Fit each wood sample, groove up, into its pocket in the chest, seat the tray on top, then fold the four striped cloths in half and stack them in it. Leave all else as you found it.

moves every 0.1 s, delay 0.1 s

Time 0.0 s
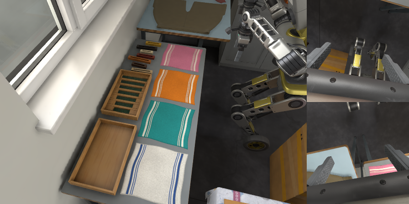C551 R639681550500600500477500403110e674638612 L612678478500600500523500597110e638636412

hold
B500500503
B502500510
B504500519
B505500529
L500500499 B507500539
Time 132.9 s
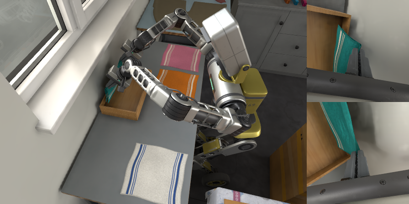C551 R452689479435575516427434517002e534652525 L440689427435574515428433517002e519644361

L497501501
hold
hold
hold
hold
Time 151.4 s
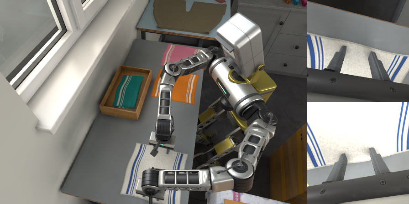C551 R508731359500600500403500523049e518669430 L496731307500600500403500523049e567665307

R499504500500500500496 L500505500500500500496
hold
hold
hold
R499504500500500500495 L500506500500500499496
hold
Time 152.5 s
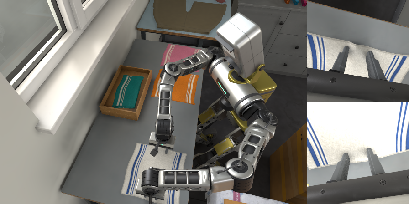C551 R508731359500600500403500523038e519669429 L496731307499600499403500523037e567665307

hold
R500504500500500500496 L500506500501500499496
hold
hold
hold
R499505500500500500496 L500506500500500500496
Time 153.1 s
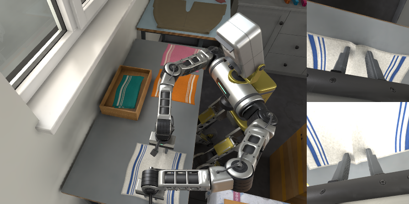C551 R508731359500600500403500523034e518669430 L496731307500600500403500523034e567665307

hold
R499504500500500500497
hold
R499504500501500500497 L500506500500501499495
hold
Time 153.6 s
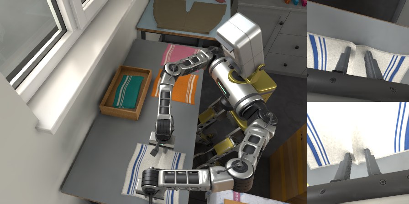C551 R508731359500600500403500523027e518669430 L496731307500600500403500523026e567665307

hold
hold
R499504500500500500496 L500506500501500500496
hold
hold
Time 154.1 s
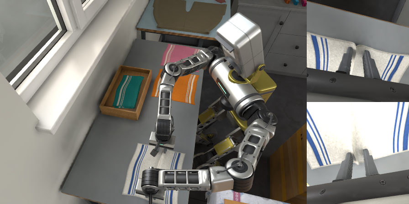C551 R508731359500600500403500523023e519669429 L496731307499600500403499523023e567665307

L501506500500500499500
R499505500500500500496 L501506500500500499496
hold
R499504501500500500497 L500506500
hold
R500504500501500500497 L500506500500500500495
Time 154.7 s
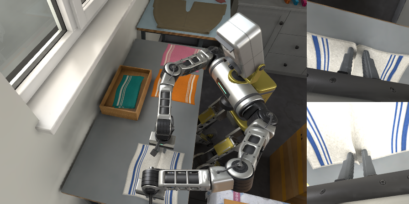C551 R508731359500600500403500523018e518669430 L496731307500600500403500523020e567665307

hold
hold
hold
R499505500500500500496 L500507500501500499496
L500506500
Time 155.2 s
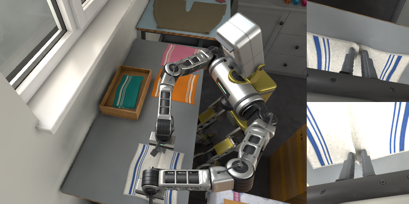C551 R508731359500600500403500523013e519669429 L496731307499600500403499523013e567665307

R499504501
hold
R499505501500500500496 L500506500500500500496
hold
hold
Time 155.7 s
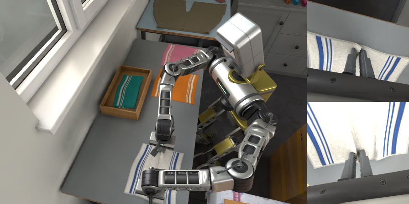C551 R508731359500600499403500523010e518669430 L496731307499600500403499523008e567665307

R499504501
R499504501501500500497 L500506500500500499497
hold
L499506500500501500503
R499505501
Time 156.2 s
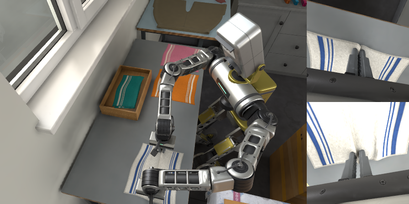C551 R508731359500600499403500523009e518669430 L496731307500600500403500523004e567665307

L499506500500500500495
hold
hold
L498505500
hold
hold
hold
hold
L498506500
hold
L498505500
hold
hold
hold
hold
hold
R499504501
L498506500
R499505501
L498505500
hold
hold
hold
hold
hold
hold
L498506500
hold
L498505500
hold
hold
hold
hold
hold
hold
R499504501
L498506500
R499505501
L498505500
hold
hold
hold
hold
hold
hold
hold
L498506500
hold
L498505500
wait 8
R499504501
R499503501 L498504500
hold
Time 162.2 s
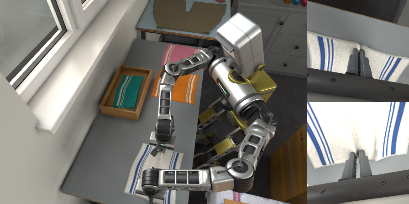C551 R508731359500600500403500523009e518669430 L496731307500600500403500523002e567665307

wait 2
R499500501 L498501500
R499497501 L498498500
R500490500500500500495 L499491500
R500484500 L500484500
R500479500 L500479500
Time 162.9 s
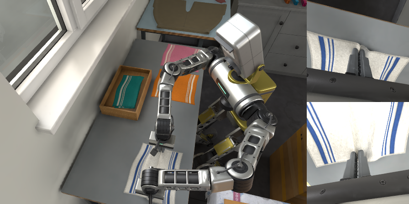C551 R508728359500600500403500523003e518667430 L496729307500600500403500523002e568664307

R500477501 L500476500
R500476500501500499500 L500475500
R500476500 L500476500501500500500
R500476500 L500477499
R500475500 L500475499
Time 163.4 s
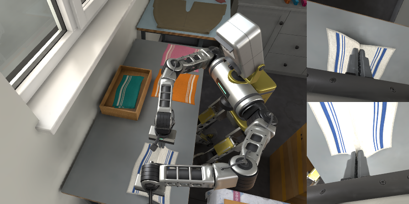C551 R508717359500600500403500523003e520662430 L496717307500600500403500523002e568660308

R500476501 L500475501
R500476502 L500476502
R499477505 L501477504
R499477508500499500500 L502477507
R498478513500497502500 L504477512500497502500
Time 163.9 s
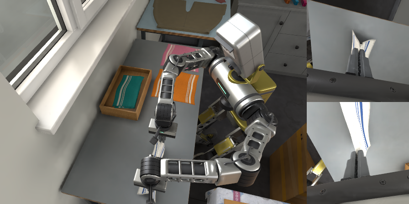C551 R508704360500600500403500523003e522656430 L496704307500600501403499523002e568655310

R497478518501495505500 L505478517500495504500
R496481523501494506500 L506481521501494506500e516487495
R496484526501493506500 L506484525501494506500
R495485527501493505500 L507486526501493506500
R495486528501494505500 L507486527501493506500
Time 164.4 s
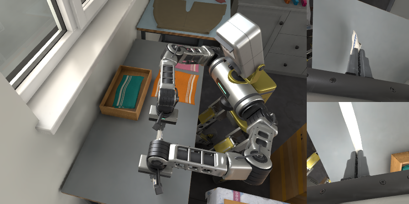C551 R506693370492600501401492514003e519648440 L499693317492600501401492515002e574649308

R496487528501494506500 L507486526501494505500
R496487528501494506500 L507487527501494505500
R496486528501494505500 L507487527501494506500
R496486527501494505500 L507487526501494506500
R496488525501494505500 L507488524501494505500
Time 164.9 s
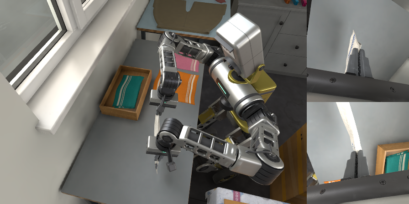C551 R504686384482598500402482503003e516642456 L502686331481598500402481503002e579645307

R496490521501495505500 L506489520501495504500
R497493515501497503500 L503492514500497503500e504492503
R499495509501498502500 L502495508500498502500
R500498504 L501499504
hold
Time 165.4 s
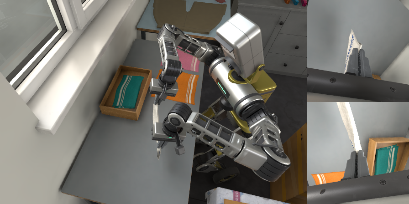C551 R502681394475597500403475495003e515640466 L505681341474597499403474496002e582641308

hold
hold
hold
hold
hold
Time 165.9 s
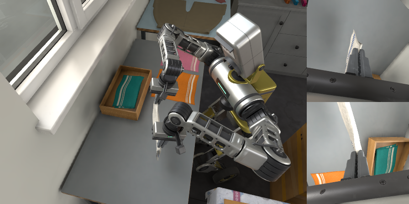C551 R502681394475597500403475495003e515640466 L505681341474597499404474495002e582641308

hold
hold
hold
hold
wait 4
B500500497
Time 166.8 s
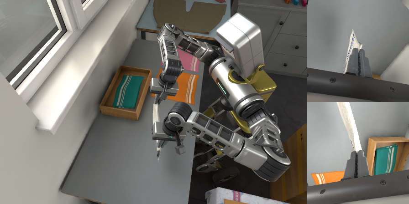C551 R502681394475597500403475495003e515640466 L505681341474597499403474495002e582641308

B500500486
B500500469
R499500502 B500500453
R499500502499500500500 L499500501 B500500441
B500500434
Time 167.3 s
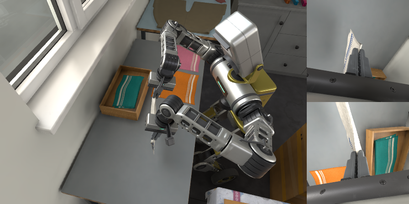C551 R499681408475597502404475507003e522640478 L495681355474597503404474508002e567641313

R500500501 L500500501 B500500431
B500500433
L500499500 B500500440
B500500451
B500500466
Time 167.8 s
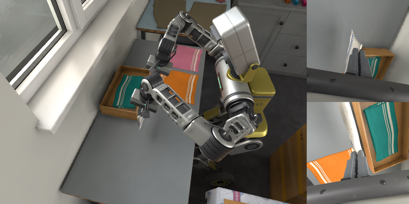C551 R499681432476597507407475528003e534640494 L483681381476597508407474528002e546641323

R500500499 L500500499 B500500483
L500500498
hold
hold
R500500500
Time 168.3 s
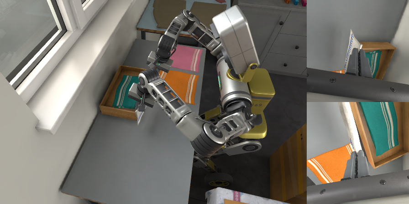C551 R499681436476597509409475532003e539640498 L481681386476597509409474532002e540641327

hold
hold
hold
hold
hold
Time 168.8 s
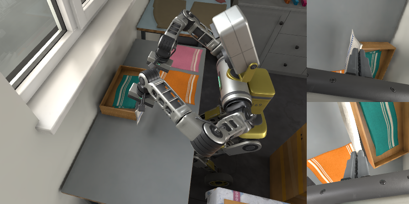C551 R499681436476597509409475532003e539640498 L481681386476597509409474532002e540641327

R498500503500500501500 L499500503500500501500
R496499507501499502500 L498499507501499502500
R493499514502499504500 L496499513501499504500
R490498520502498506500 L493498519501498506500
R487498526502498508500 L491498524502498508500
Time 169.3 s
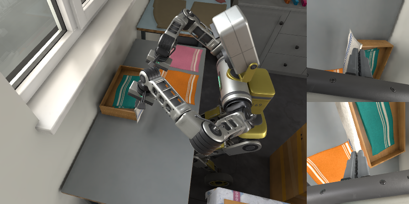C551 R496681441471595510410469529003e540640502 L479681391470595510410469530002e539640329

R485498529502497509500 L491498527503497509500
R484497529503497509500 L490498528503497510500
R484497530503497509500 L490497528503497510500
R484497529503497510500 L489497527503497509500
R483498529503497510500 L488498527503497509500e496492518
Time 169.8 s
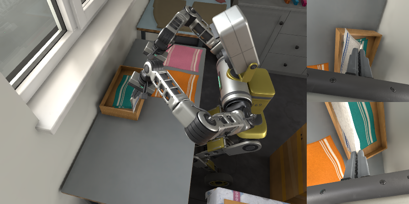C551 R488679456456589511414455524003e543642512 L474679404456589512414454524002e536638335

R481499527503498509500 L485499525502497509500
R479500525503498509500 L482500523502498509500
R476502521502499508500 L479501520502499508500
R475503518502500507500 L476503518502499507500
R474504516502500506500 L474504515502500507500
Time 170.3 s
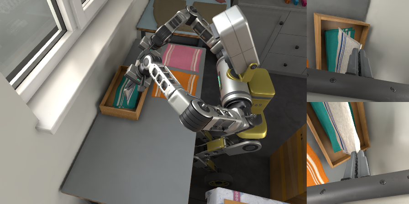C551 R476680469442580514422440518003e547646521 L464680417442580513422440518002e531636347

R473504514502500506500 L473505513502500507500
R473505512501500506500 L474505512501500506500
R475507510501500505500 L475506510501500505500
R477507509e496504497 L477507509
R479507507500500502500 L479508507
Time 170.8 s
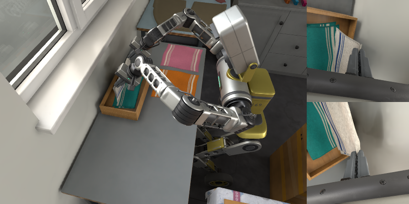C551 R462683475435575515427433517003e545650521 L450683423435574515428433517002e526641355

R480508506 L480508506500500501500
R480510505 L480509505
R482508504501500501500 L482509504500500501500
R485507504 L484507503
R489505503 L489504503
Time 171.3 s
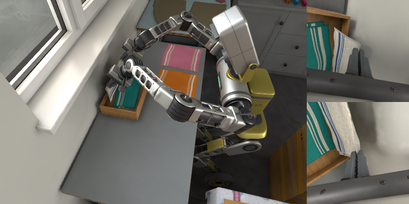C551 R452687478434573516428432517003e541653518 L440687426434574515428432517002e522647362

R493504502 L493503502
hold
L500500500500500501500
hold
hold
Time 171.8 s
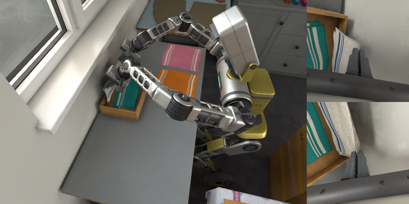C551 R450688478434573516428432517003e540654517 L438688426434573515429432517002e522648363

hold
hold
hold
hold
hold
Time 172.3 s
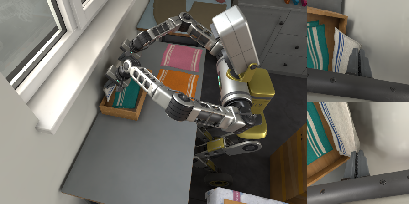C551 R450688478434573516428432517003e540654517 L438688426434573515429432517002e522648363

hold
hold
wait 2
R501501500 L501501500
R502503499 L502503499
R503505499500499500500 L503505498501499500500
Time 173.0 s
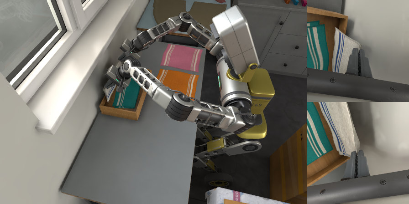C551 R451688478434573516428432517003e541654517 L439688426434573515429432517002e522648363

R505507499 L505507498501499499500
R506508499499499499500 L507508498
R507509498 L508509498500500499500
R508510498500500499500 L509509498500499498500
R509510498500500498500 L510510497499499498500e502496496
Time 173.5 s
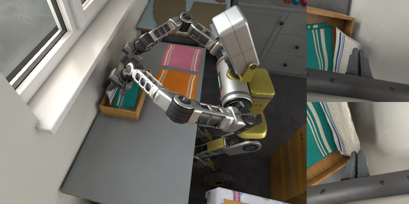C551 R454693477435574514427433516003e542655520 L442693425435575515427433515002e522648360

R510510498 L511510497
R511510497499499498500 L511510497499500498500
R511511497499500498500 L511511497
R511511497500500497500 L511511497500500497500
R511511497500500497500 L512512497500500497500
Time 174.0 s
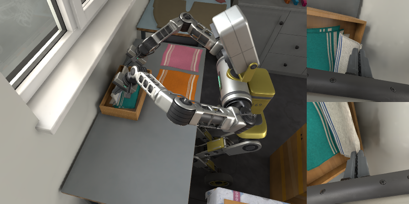C551 R460699476438577513425436516003e543657522 L448698424438577514425436516002e523647357

R512512497499500497500 L512513497499499497500
R512513498499500497500 L512513497499500497500
R512513497499500497500 L512512497499500497500
R512512497500500497500 L513512497499500497500
R512512498500500497500 L512512497499500497500
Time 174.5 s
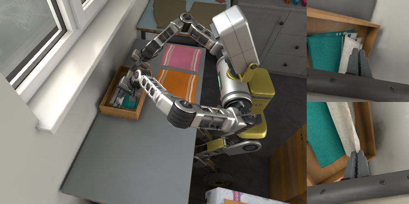C551 R466705474442580512422440517003e543658524 L454705422442580513422440517002e523647355

R512511497499500497500 L511512497500500497500
R511511497499500497500 L511512497500500497500
R511511497500500497500 L511511497499500497500
R511511498500500497500 L511510497499500497500
R511511498499500497500 L511511497499500496500
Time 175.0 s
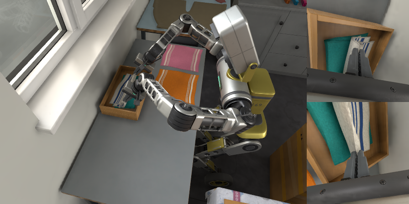C551 R472711473446584511418445517003e544660525 L461711421446584512418445517002e523648352

R511511498499500496500 L511511497499500496500
R510509497e501499501 L510509498
R509507498500500498500 L509507498500500498500
R508505498 L508505498
R508505498499500498500 L508505498499500499500
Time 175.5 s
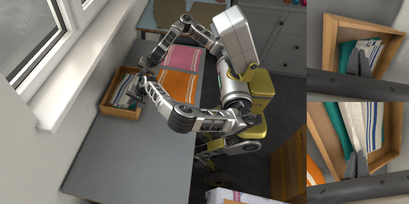C551 R477715472450586511416449518003e544660526 L466715420450586512416449518002e523649351

R506504498 L506503499
R504502499 L504502499500500499500
hold
hold
hold
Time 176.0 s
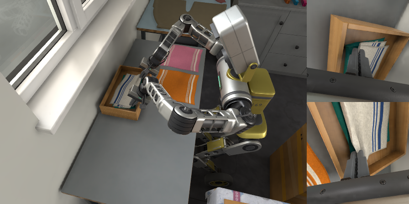C551 R479717471451587510415450518003e545661527 L468717419451587511415450518002e523649350

R500500500
R500500500500500500512 L500500500500500500513
hold
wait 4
R501498499 L501498500
R503494499 L503494499e503494501
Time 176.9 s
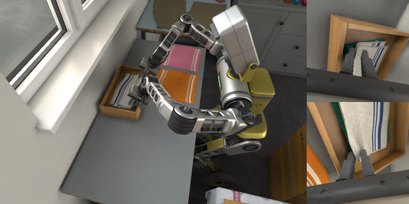C551 R479717471451587510415450518015e545661527 L468717419451587511415450518015e523649350

R506489499500501499500 L505489499499500499500
R508485498 L507485499
R510483498500501499500 L508483498500501499500
R511482498500501498535 L510483498499501498535
R515483501500501497500 L514483501499501497500
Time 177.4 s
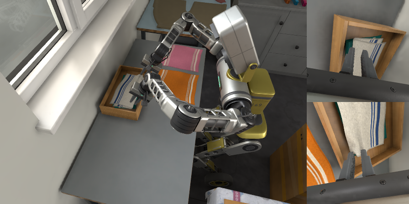C551 R484709470453588511415452520026e546657527 L472709418453588511415452519023e526645348

R520485504499501496500 L519485505499500496500
R529491510498501492500 L528490510498500493500
R537495516498500489500e521497519 L536494517497501489500
R541498520497500488500e525499521 L540498520497501488500
R542499520497500488500 L541499520497500488500
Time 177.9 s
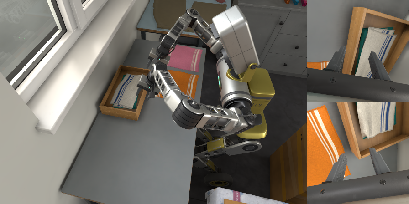C551 R498704476464593509409463521050e552656532 L485704424465593508409464522050e527641351

R541502520497501488500 L541502520497500489500
R540505519497501489500 L539505519497500489500
R535511516498500491500 L535512516498500490500e498499519
R530517513499500492500 L530517514498500492500
R528520512499500492500 L527520512499500494500
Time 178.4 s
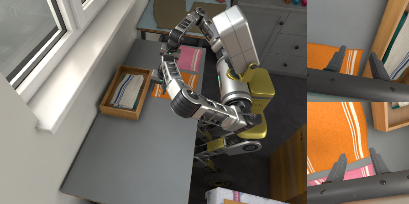C551 R518707485482598504404482523050e566659543 L506707434483598504404483523050e526639361

R527521512498500493500 L527521512499500494500
R527521512498501494500 L527521512499500493500
R527521511499501494500 L526521512498501493500
R526521511499500494500 L525520511498501494500
R524519510499500494500 L523519510499500495500
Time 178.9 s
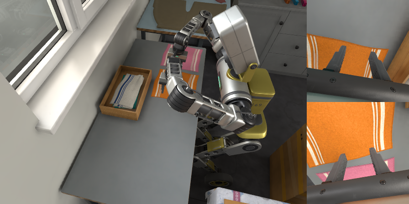C551 R533718492494600502403494524050e576667549 L520718440494600501403494524050e524643370

R518514508499500495500 L518514507499500496500
R511509505499500497500 L511509505500500497500
R505504502 L505504503
hold
hold
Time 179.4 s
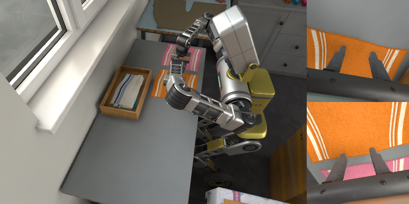C551 R540724495500600500403500524050e584671552 L527724443500600500403500524050e522646375

hold
R500506500 L500506499
R499513501 L500512499
R499516501 L500515499
R499514500 L500514499
R500508500 L500509499
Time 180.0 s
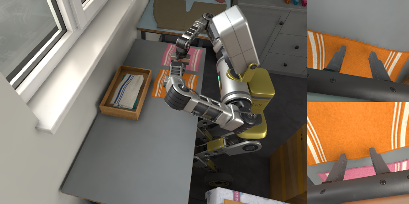C551 R539729495500600500403500524050e584673552 L526729443500600500403500524050e521649376

hold
R500500500
hold
L500500500
R500502500 L500503500
R500504500 L500505500
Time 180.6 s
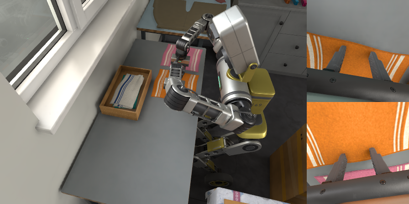C551 R539730495500600500403500524050e584673552 L526730443500600500403500524050e521649376

L500506500
R500502500 L500506500
hold
R500502500500500499500 L500505500
R500503500
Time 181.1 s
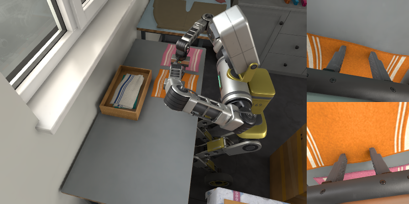C551 R539731495500600500403500524050e583673552 L526731443500600500403500524050e521650376

R500503500500500500495 L500504500500500500495
hold
L500503500
hold
R500503500500500500495 L500504500500500500494
